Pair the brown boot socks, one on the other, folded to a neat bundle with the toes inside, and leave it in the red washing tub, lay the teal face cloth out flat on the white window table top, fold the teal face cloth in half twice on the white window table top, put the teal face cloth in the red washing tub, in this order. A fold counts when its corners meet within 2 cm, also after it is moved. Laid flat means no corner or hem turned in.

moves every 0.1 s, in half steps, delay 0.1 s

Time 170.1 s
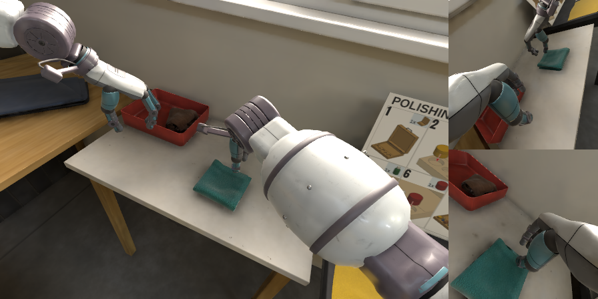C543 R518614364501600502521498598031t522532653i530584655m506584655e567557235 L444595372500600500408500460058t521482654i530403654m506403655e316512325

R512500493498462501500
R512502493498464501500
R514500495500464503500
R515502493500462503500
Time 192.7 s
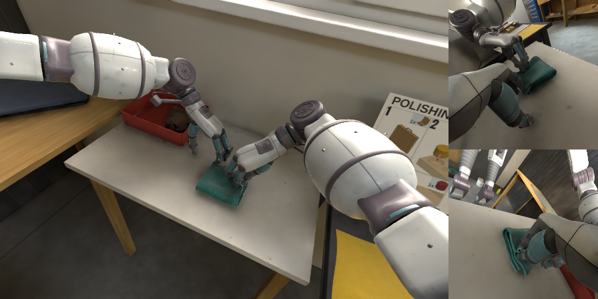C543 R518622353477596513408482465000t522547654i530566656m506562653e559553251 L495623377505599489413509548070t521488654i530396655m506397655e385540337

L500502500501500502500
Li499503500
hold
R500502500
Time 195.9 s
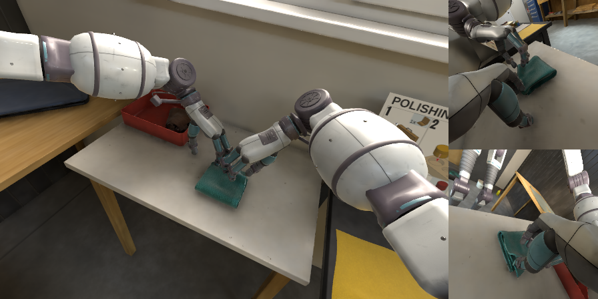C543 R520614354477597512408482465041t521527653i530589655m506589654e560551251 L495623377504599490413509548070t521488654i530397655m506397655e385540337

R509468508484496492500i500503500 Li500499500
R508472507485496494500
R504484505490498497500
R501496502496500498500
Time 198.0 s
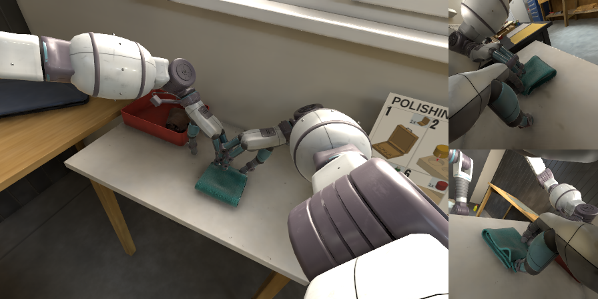C543 R516620364458590495411457487051t521523653i530593655m507596655e534547275 L495624377504599489413509548069t521488654i529399655m506397655e385540337

hold
Rm497496500 Li502496500
R501504502t500499501m497496500 Li502496500
R503504500m497496499 L502496496
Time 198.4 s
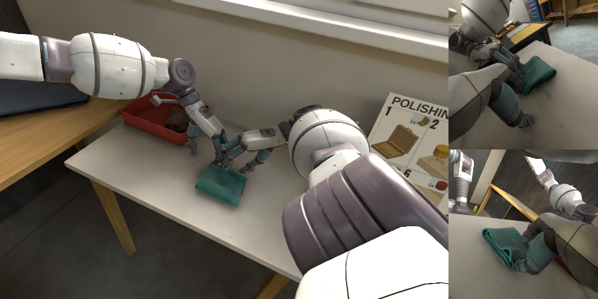C543 R516620364457590495411457486050t521523653i530593655m507594655e533547276 L495624377504599489412508547069t521488654i529399654m506397655e385540337

R504506499 L500492497i503496500
R506508498t501499500 L498488501i503495500
R506506495 L497482502
R508504494 L494476502
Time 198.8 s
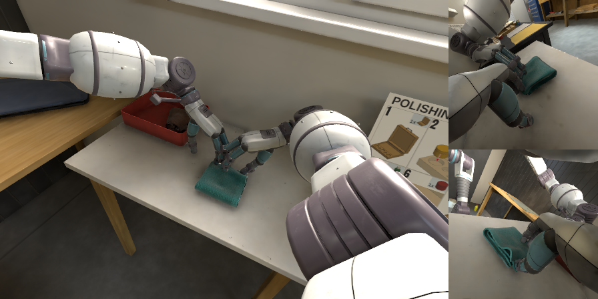C543 R517621363458590495411457486048t521524654i530593655m505592654e534548275 L494623377504599489412508547070t521488654i530397655m506397655e385540337

R508502491 L492474503
R508502491t501497500m501502500 L492474506i499502500
Rt501497500 L494482505i498503500
R503502498t501496500m501502500
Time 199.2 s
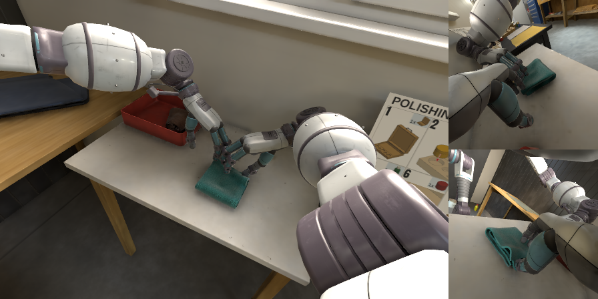C543 R518621362458591494410458487047t521524653i530593655m504591654e537549273 L493618378504599490413508548071t521488654i532394654m506397655e382538338

hold
hold
R500484497e528498484 L500480500
R501468494t501496501e544500471 L497458500e485474509
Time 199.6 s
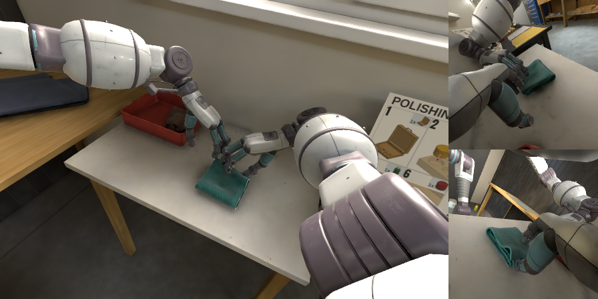C543 R519621362458591494410458487049t521524653i530593655m505593654e538549272 L493617378504599490413508548070t521488654i530397654m506397655e381537339

R501460489e543500467 L486448498501492502500e462466509
R498466484500500500500t500501500 L471452495504484502500e436468506
R495478481500498497500t499502500 L449464489504476502500e407468501
R493488478500496497500t499502500 L436468486507468502500
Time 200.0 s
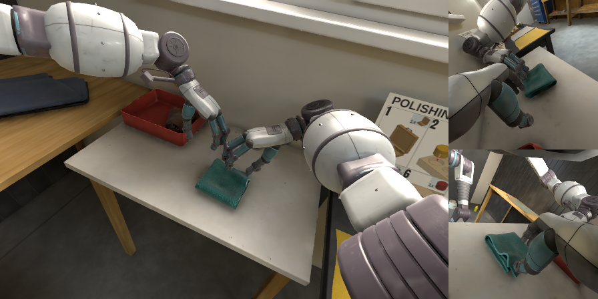C543 R519614359459591494410458487052t522520654i530593655m505593654e547549266 L490607378503600492410506543070t521488654i530397654m506397655e373531340

R493492475500496497500 L431470485507464502500
R496494475500496497500 L432470484505466504500
R497496477500496497500 L438472485505468504500
R497498482500496497500 L443476486504470505500
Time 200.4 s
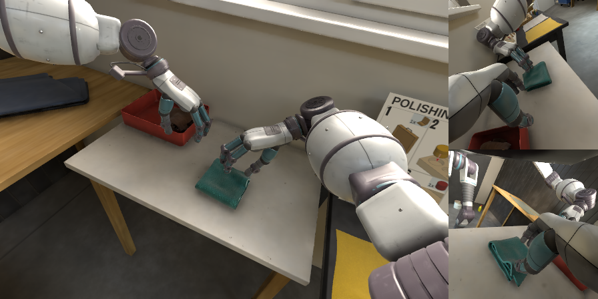C543 R517612354462592493409461485050t521522654i530593655m505593654e553551259 L475601375502600498402502520070t521488654i530397654m506397655e350523339

R498508491 L449484489501474502500e439466484
R503518500 L452490494500476500500
R504524505 L452492497500476500500
R502526503 L452494494498476501500
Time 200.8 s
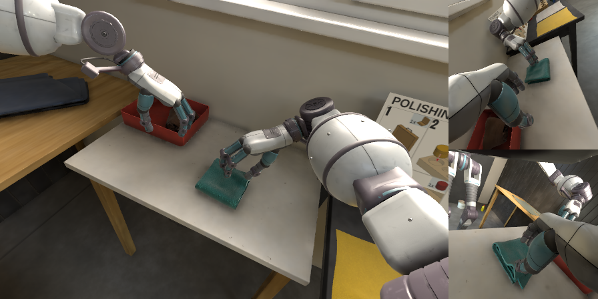C543 R517613352463593493409462483050t521522654i530593655m505593654e553551258 L464596373501600500400501499070t521488654i530397654m506397655e336515335

R502522503 L458494495498478501500
R502518503 L465494497500482500500
R502512503 L480496497500490500500
R501504502
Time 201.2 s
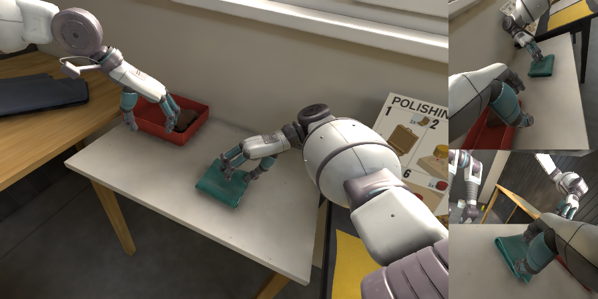C543 R518618353463593493409462483050t521522654i530593655m505593654e550553260 L455595372500600500402500483070t521488654i530397654m506397655e326513331

L500500500
hold
hold
Rt500500499
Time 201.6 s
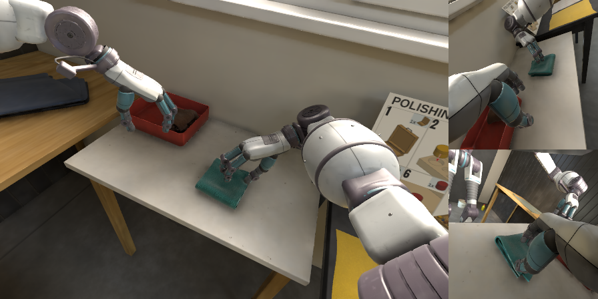C543 R518619353463593493409462483050t521523654i530593655m505593654e550553260 L454595371500600500402500481070t521488654i530397654m506397655e325513330

R500490500
R500472500
R506462501502506499500
R516464501501516494500e543490467
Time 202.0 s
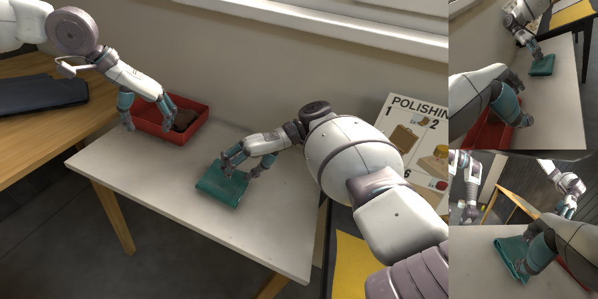C543 R518615353463593493409463483050t521523653i530593655m505593654e551552259 L454595372500600500402500481070t521488654i530397654m506397655e325513330

R521474501501524492500e549492455
R527482502503530490500t500500501
R528488504501534492500
R529490505500534490500
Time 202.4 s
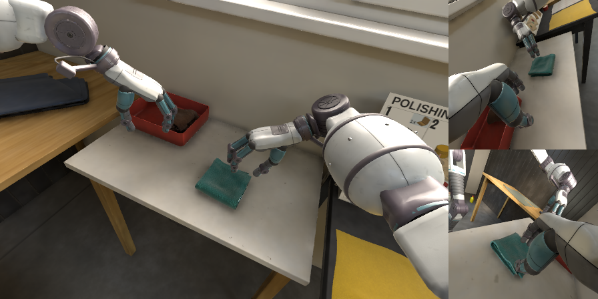C543 R523610354469595500405469501050t521523653i530593655m505593654e561551250 L454595371500600500402500481070t521488654i530397654m506397655e325513330

R529490505500532490500
R528492504500532490500
R522494503500528490500e531490461
R517494502499522493500e523488474
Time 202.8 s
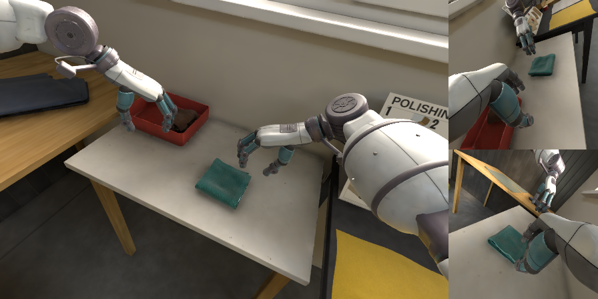C543 R530608355478597505406477524050t521523654i530593655m505593654e568550240 L454595371500600499402500481070t521488654i530397654m506397655e325513330

R511496501500514497500
R504500502
R501500502
hold
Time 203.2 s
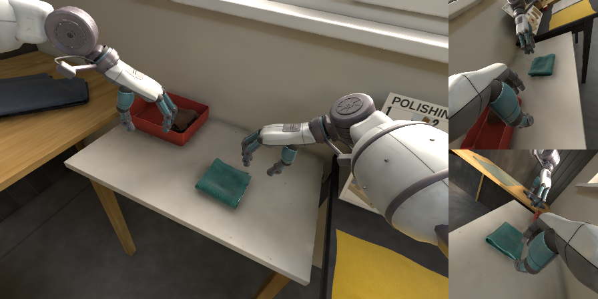C543 R532608356480598507408479532050t521523654i530593655m505593654e572549236 L454595371500600500402500481070t521488654i530397654m506397655e325513330

hold
R490508510502502506500
R478514524504506512500
R468522534506510518500
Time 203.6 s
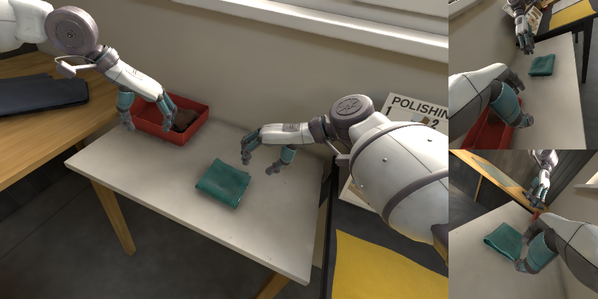C543 R530608357477597508409476533050t521523654i530593655m505593654e571549237 L454595371500600500402500481070t521488654i530397654m506397655e325513330

R463522541509512521500
R462526539510512523500
R464524535510510520500
R476528524508506514500
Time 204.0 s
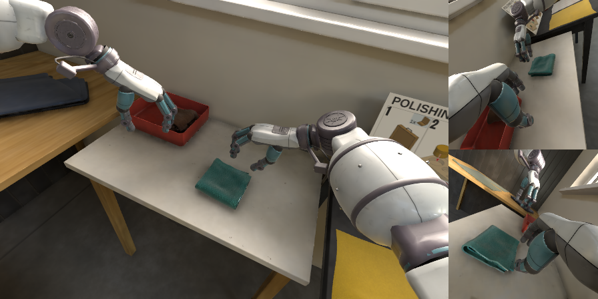C543 R522613366463592516417460538050t521523654i530593655m505593654e563557240 L454595371500600500402500481070t521488654i530397654m506397655e325513330

R487530510506504508500e484520502
R494528502504502505500
R499526496502502503500
R498516494
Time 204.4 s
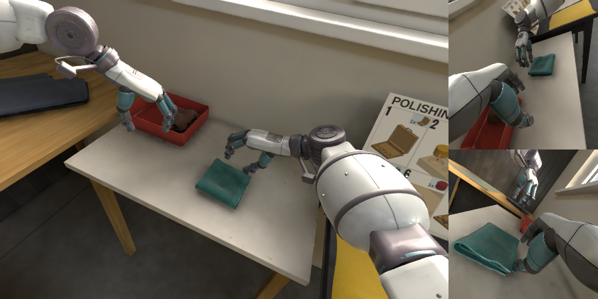C543 R519619368458589520420454539050t521523654i530593655m505593654e559563241 L454595371500600500402500481070t521488654i530397654m506397655e325513330

R498508491
R497498490
R496498488
R497496490
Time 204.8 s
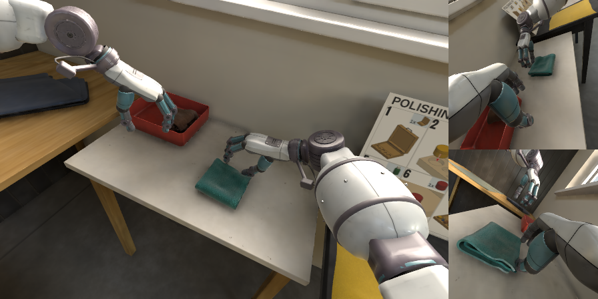C543 R518620366458588521421453539049t521523654i530593655m505593654e559564239 L454595371500600500402500481070t521488654i530397654m506397655e325513330

R497494492
R497492492
R498492491
hold
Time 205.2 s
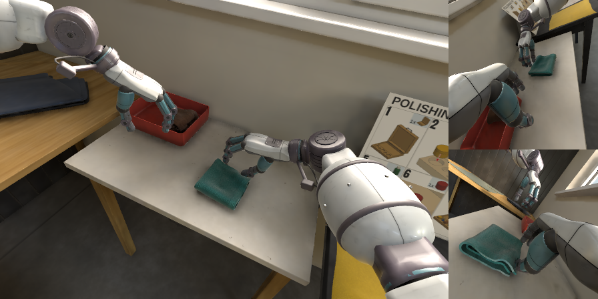C543 R518619365458588521421453539049t521523654i530593655m505593654e560564237 L454595371500600500402500481070t521488654i530397654m506397655e325513330

hold
hold
R499484506497510492500t500503500i500498500m500499501
R499468508492520486500t500506500i500494500m500496501
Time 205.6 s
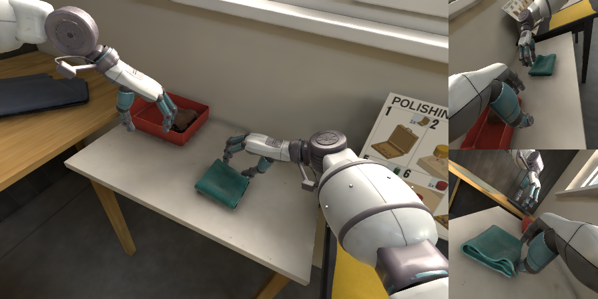C543 R518618364459589521421454540049t521523654i530593655m505593654e561564236 L454595371500600500402500481070t521488654i530397654m506397655e325513330

R499464506491526485500m500495500e542464475
R500478500492528486500t500501500i500499500m500499500e540466474
R503486498491528489500t500508498i500495499m501497499e536470472
R504488495493530491500t500502500i500498500e532470476
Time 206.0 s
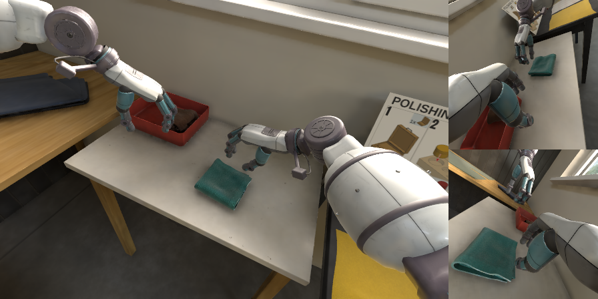C543 R518613365473594521426466558040t522528654i530588655m505589655e569558232 L454595371500600500402500481070t521488654i530397654m506397655e325513330

R505490494493530491500t500504499i500497499e531464478 L501500502
R505492494490532490500t500498500i500501500m500499500
R504494492488532491500t500498500
R505492494489532493500
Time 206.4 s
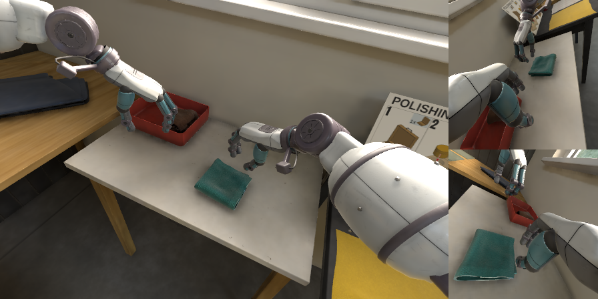C543 R520611364485597518439476576034t522531653i530585654m506587654e575550228 L454595371500600499402500481070t521488654i530397654m506397655e325513330

R508494494489532493500
R508494494488534491500
R505494494487534493500
R505494494488534494500
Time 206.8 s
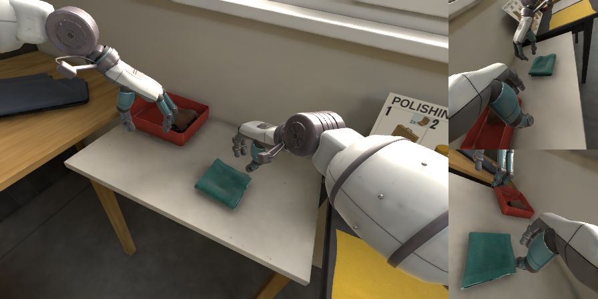C543 R522610362494599512459486590036t521530653i530586654m506587654e578545227 L454595371500600500402500481070t521488654i530397654m506397655e325513330

R508494494486532495500
R509494495486532495500e497496512
R508494497486534495500e495496516
R508494494486534495500
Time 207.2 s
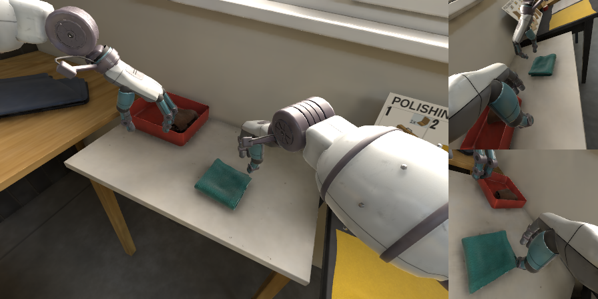C543 R524609360499600503481497598036t521530653i530586654m506586654e578545228 L454595371500600500402500481070t521488654i530397654m506397655e325513330

R508494494486532498500
R508494494486532498500
R509496495487530500500
R508496497487528500500
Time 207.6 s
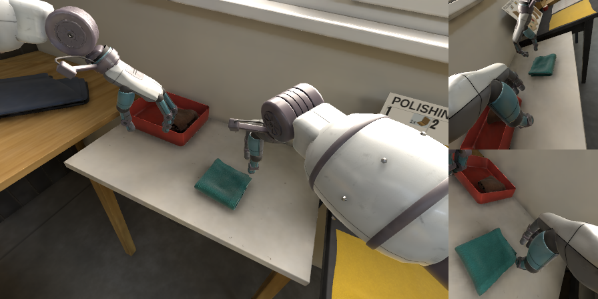C543 R525607359499600493506507600036t521530653i530586654m506586654e576545231 L454595371500600500402500481070t521488654i530397654m506397655e325513330

R506496495490522500500
R503496498493514501500
R502500499496508501500
hold
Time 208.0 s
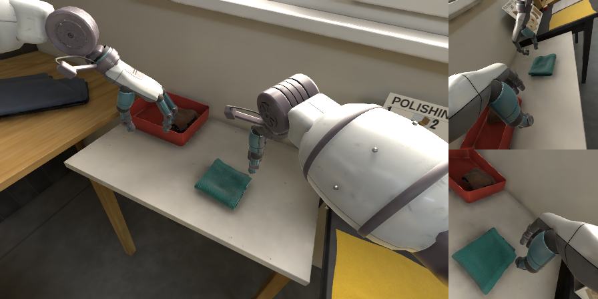C543 R527607358497599487520514597036t521530653i530586654m506586654e575546234 L454595371500600500402500481070t521488654i530397654m506397655e325513330

hold
hold
R491504507492502499500t500501500i500499500m500499500
R482508519482504496500t500504500i500496500m500496500e473490554
R472512532474506495500e457486581
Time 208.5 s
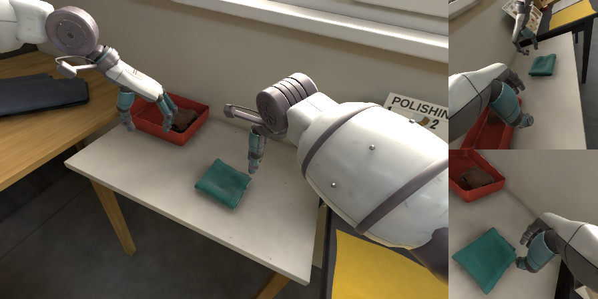C543 R526607358497599484522516596036t521530653i530586654m506586654e573546236 L454595371500600500402500481070t521488654i530397654m506397655e325513330

R464514538468506494500t500504500i500496500m500496500
R459518539464506493500t500501500i500499500m499500500
R461514541462506494500t501510497i500493498m500497499
R462516539464506495500t500501500i500499500m500498500
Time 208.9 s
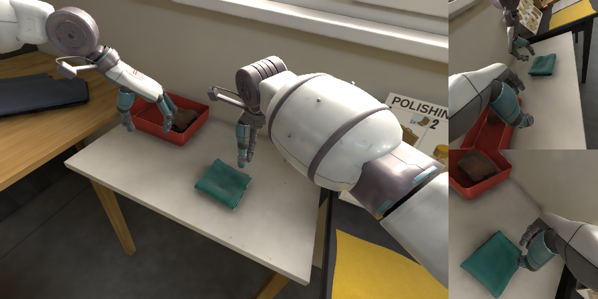C543 R519610364499593462527537589027t522534653i530581654m506582654e561543256 L454595372500600499402500481070t521488654i530397654m506397655e325513330

R462518539465504497500t500505499i500497500m500498500
R464518535469504499500t501513497i500492498m500496499
R467520526474502500500t500497501i500502501m500501501
R472526509484500499500t499493502i500504501m500501501
